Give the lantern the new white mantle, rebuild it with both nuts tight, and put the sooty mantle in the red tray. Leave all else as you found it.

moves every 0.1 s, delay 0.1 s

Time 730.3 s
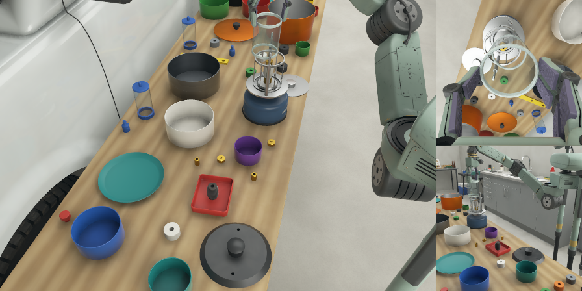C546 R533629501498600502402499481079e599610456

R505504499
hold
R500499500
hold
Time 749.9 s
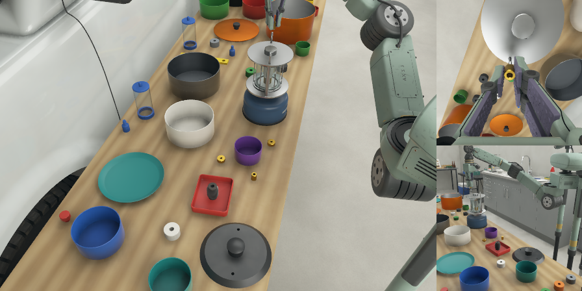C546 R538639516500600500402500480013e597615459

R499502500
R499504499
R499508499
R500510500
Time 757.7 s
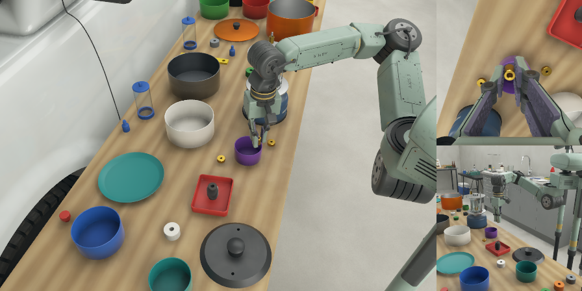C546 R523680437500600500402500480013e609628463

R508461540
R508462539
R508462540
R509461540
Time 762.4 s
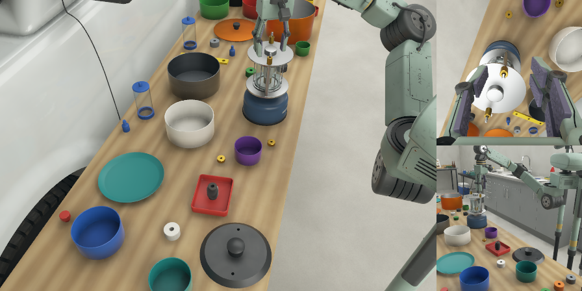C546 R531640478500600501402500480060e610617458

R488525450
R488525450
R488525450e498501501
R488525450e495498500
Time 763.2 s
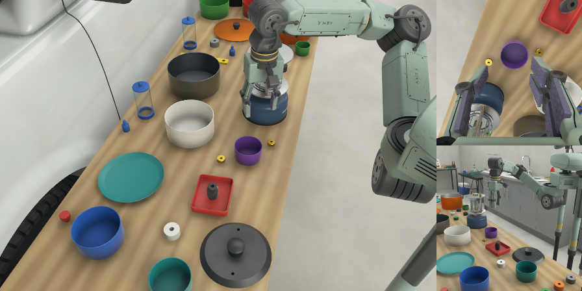C546 R522660437500600501402501480060e608617459

R488525449e469513509
R487526449e465512508
R488525451e460515507
R488525449e457512504
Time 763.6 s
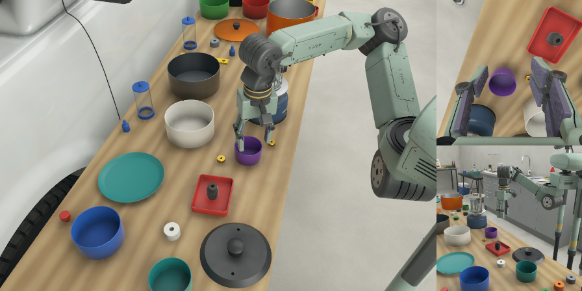C546 R517670417500600501402500480060e596620462

R487524451e456507499
R488524451e451512497
R488525450e449513495
R488525450e450505488
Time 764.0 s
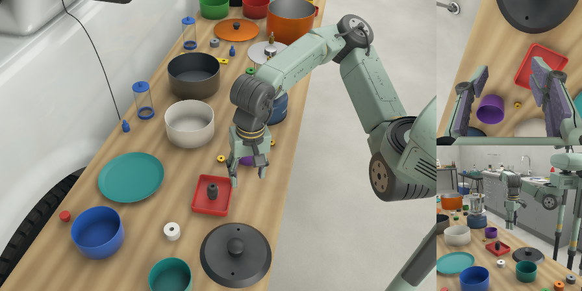C546 R512680396500600501402501480060e577624461

R488525450e451499482
R488523452
R489522455
R490519461
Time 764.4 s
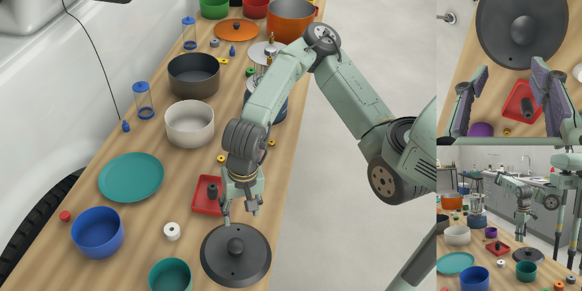C546 R508691376501600501402501480060e555625454

R493515471
R495511481
R497505491
hold
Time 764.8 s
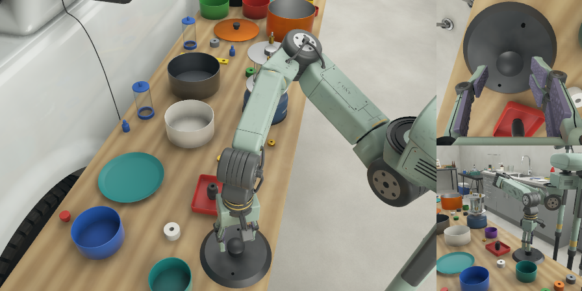C546 R505697365500600501402501480060e543626446

hold
hold
R500513500
R501523500500501500500
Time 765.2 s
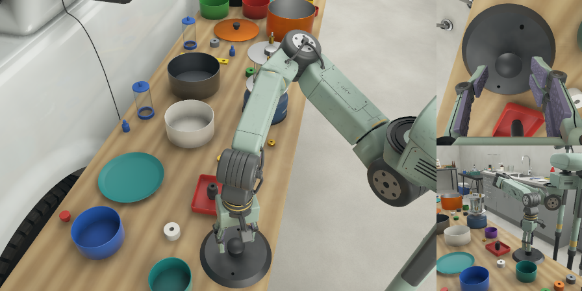C546 R505697365500600500402500480060e542626446

R502523500
R501513501
R500506500
hold
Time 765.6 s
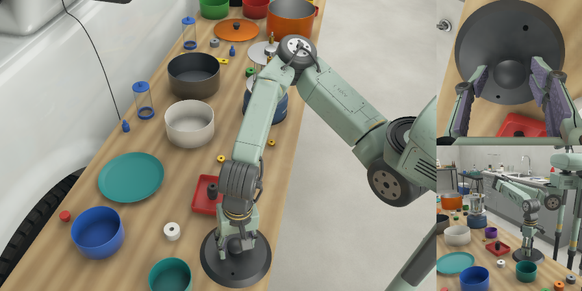C546 R505705365500600500402500481060e541629446

R500500500
R500499500500500500478
R500500500
hold
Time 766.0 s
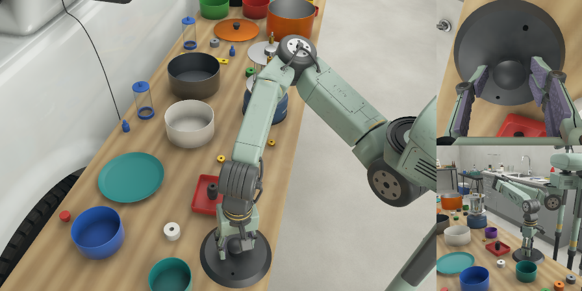C546 R505705365500600500402500481057e541629446

hold
hold
hold
hold
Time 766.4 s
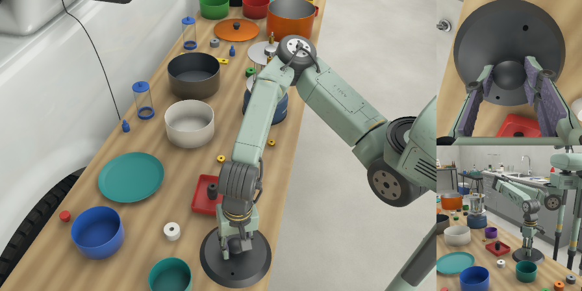C546 R505705365500600500402500481042e541629446

R500500500499500501494
hold
hold
R500501500500500500500
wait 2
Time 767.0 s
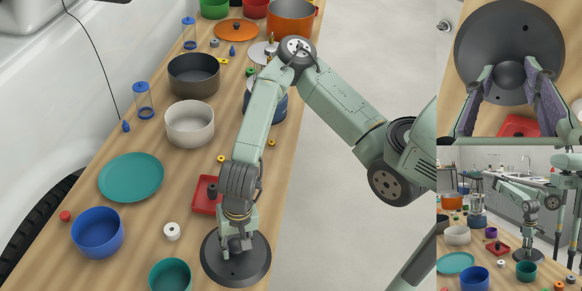C546 R505705365500600500402500481042e541630447

R500487500
R501474502
R502465508e513492507
R504464517e516505514
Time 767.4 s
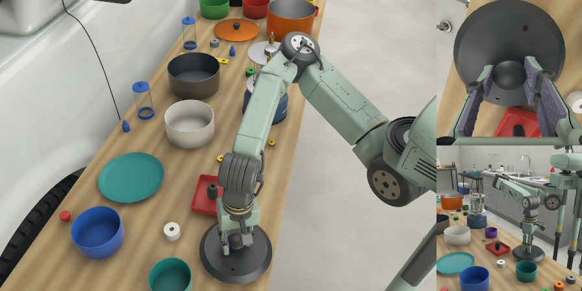C546 R505698365500600500402500481042e542627447

R507464531e527508521
R510467541
R511468548
R511470549
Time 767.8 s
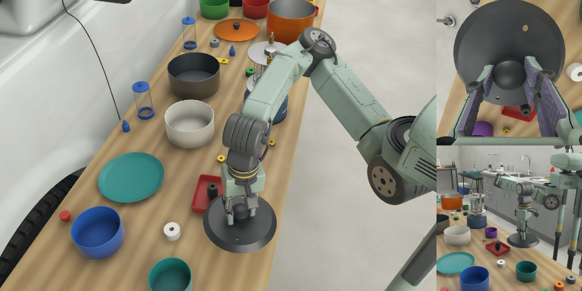C546 R508684378500600499402499481042e553629455

R511470551e550494516
R512470550e548494512
R512470550e545497510
R511471549
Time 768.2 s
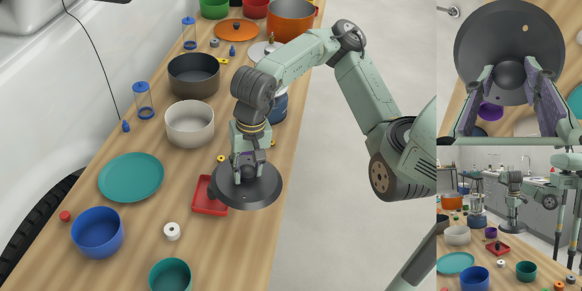C546 R513672399500600499402499481042e573628462

R511470551e539496504
R512470550e538491500
R512469551e541482495
R511471548e534484494
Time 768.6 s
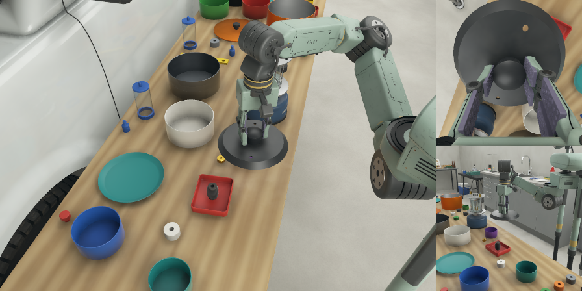C546 R518660419500600499402500480042e590627464

R511470550
R511471549e523490494
R511470550e522483490
R511470549e516485491
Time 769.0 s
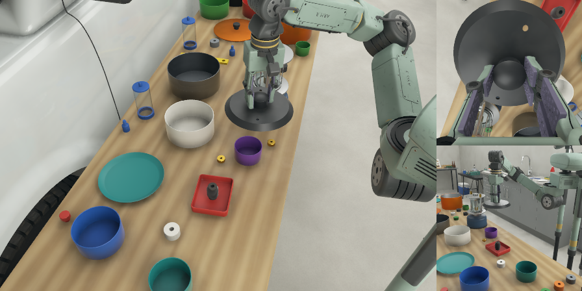C546 R522648440500600499402500480042e602622462

R511471550
R511475551
R512480554e506492495
R512485555e507487492
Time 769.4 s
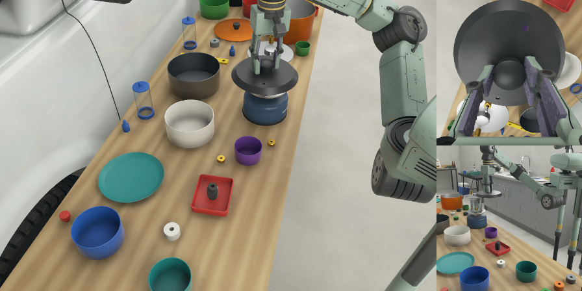C546 R527637460500600499402500480042e606618460

R513489557501501500500e504487493
R512492557e499491495
R512495556e495493497
R511496553e491493497
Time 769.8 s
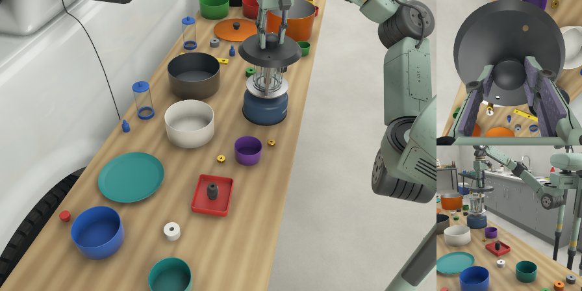C546 R532633480500600499402500481042e608614457

R509498543e491496499
R507502534e492500501
R503511519e499505502
R500518508
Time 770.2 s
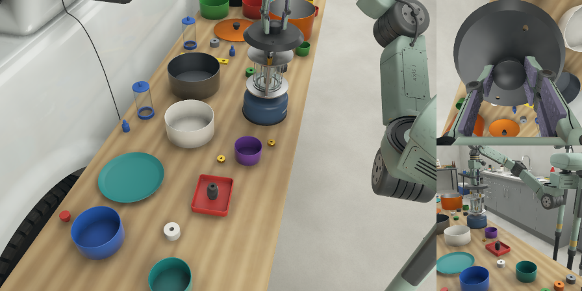C546 R536632500500600499402500481042e604612457

R499516502
R499509500
hold
hold
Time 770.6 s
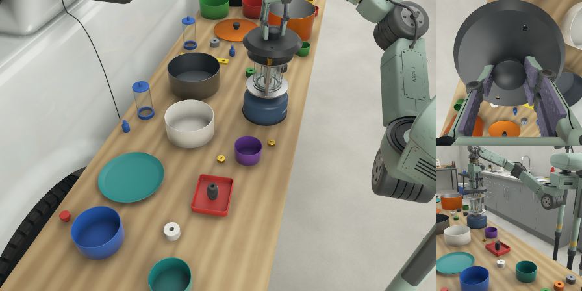C546 R536638501500600500402500481042e606615458

hold
R499501500
R498503500
R498507500
R499509499
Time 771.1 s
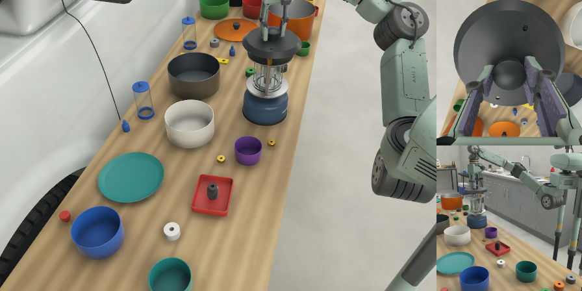C546 R535639501500600500402500481042e606615458

R500507500
hold
hold
hold
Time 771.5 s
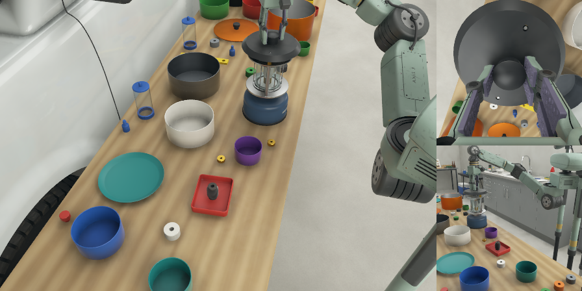C546 R535642501500600500402500481042e607617459

R500504499
R500508500
R500508500
R500504500500500500518
hold
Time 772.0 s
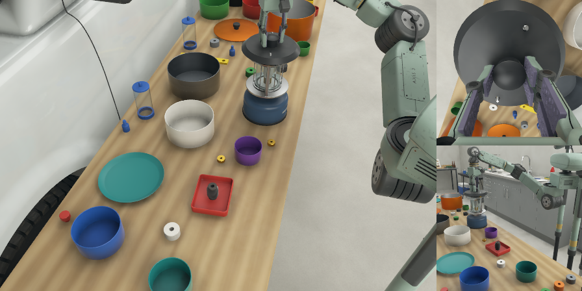C546 R535644501500600500402500481042e607618459

hold
hold
hold
hold
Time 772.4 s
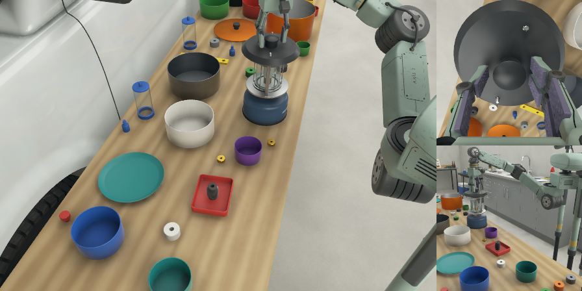C546 R535644501500600500402500481060e608618460

hold
hold
R500487500
R500474500
R500470499501503500500
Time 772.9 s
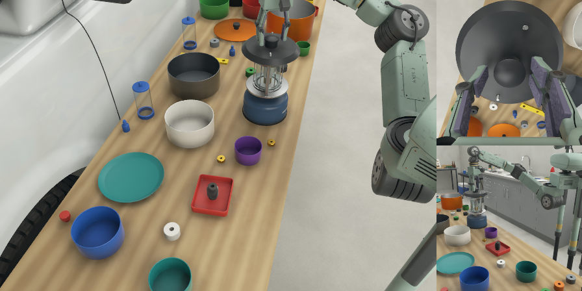C546 R535641501500600500402500481060e607617459

R500476496501507500476
R500487487500510500500
R500498476500512500500
R501508462500514500500
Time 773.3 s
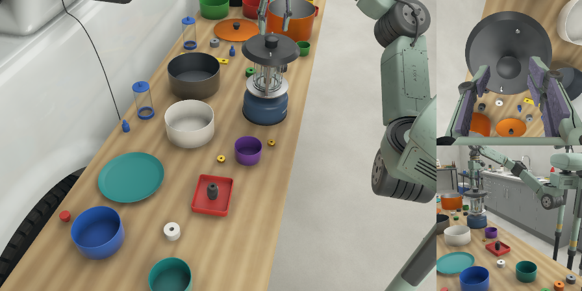C546 R535633497500600500400500491051e605612457

R502514453500517500500
R502517448499519500500
R501520448499519500500e525494489
R501525451499519500500e522497491
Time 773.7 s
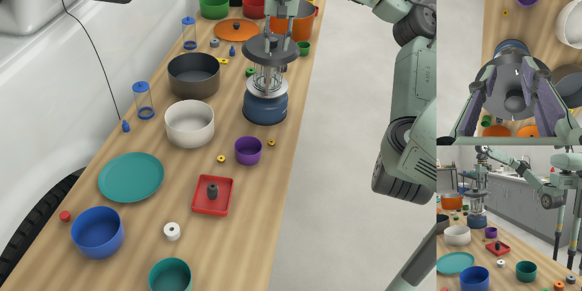C546 R536639478500600501401500515036e615611454

R501531458499519500500e517511501
R501540468499519501500e514519506
R500548478498519501500
R500553487499519500500
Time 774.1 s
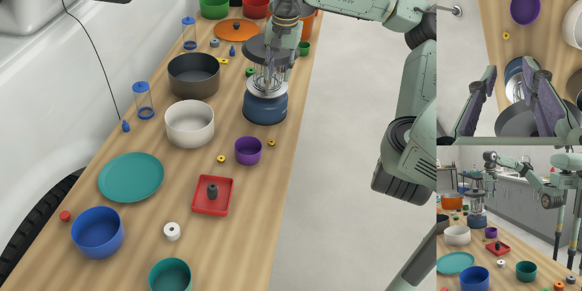C546 R536653463500600501409499541036e623614453

R500554493499519500500e507527511
R500556496499519500500e506532513
R500555497499518501500
R500553498500518500500
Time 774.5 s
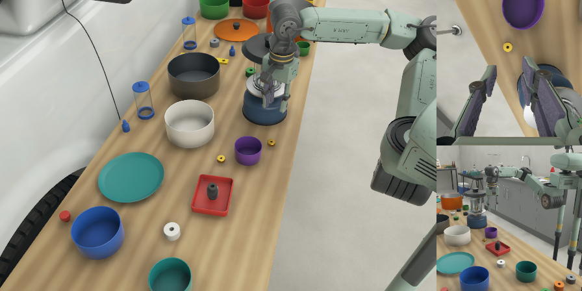C546 R536675460500600500423500564036e626623457

R500552497500518500500
R500548498500516500500
R500542498500514501500
R500531499501510501500
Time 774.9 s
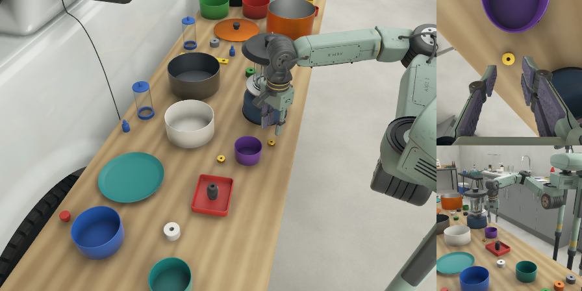C546 R536696459500600500440501580036e626630459

R500521499501507500500
R500510499500504500500
hold
hold
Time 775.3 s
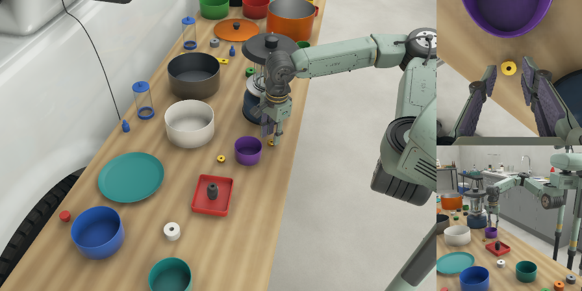C546 R536704458500600500448500585036e626633460

hold
R501509501
R501516501
R501516500
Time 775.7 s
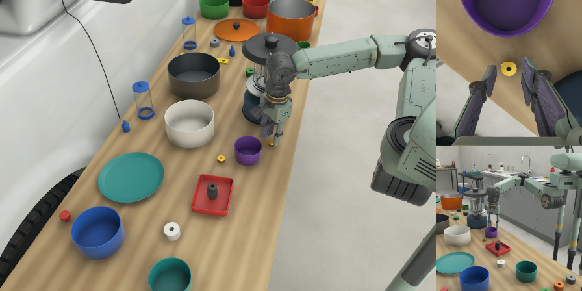C546 R537706459500600500448500585036e626634460

R500509500
R500504500
hold
hold
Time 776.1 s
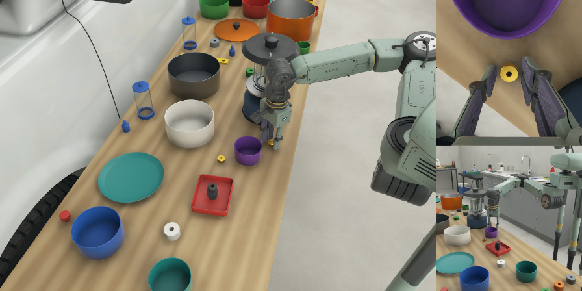C546 R537709459500600500448500585036e626636461

R500500500500500500482
hold
hold
hold
hold
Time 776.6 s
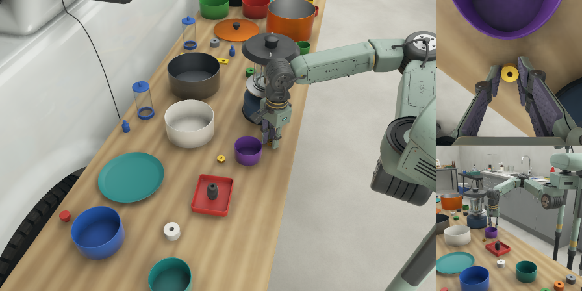C546 R537709459500600500448500585024e626636461

hold
R500500500500500500492
hold
hold
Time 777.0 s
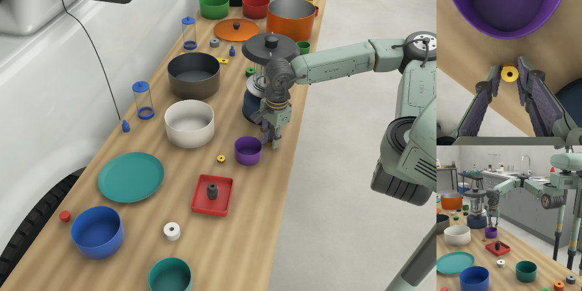C546 R537709459500600500448500585024e626636461

hold
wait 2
R500488500500496500500
R500474500500492500500
R500459502500488500500
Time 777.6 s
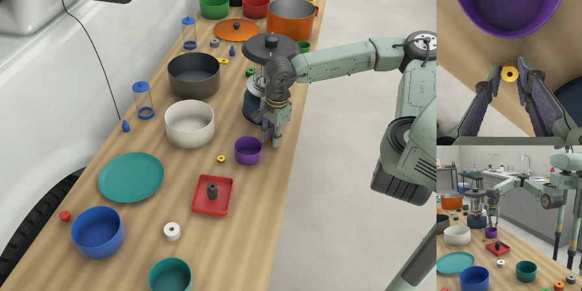C546 R537706459500600500445500583023e626635461

R501450503500484500500
R500444504500482500500
R500445504500482499500
R500444505500481499500
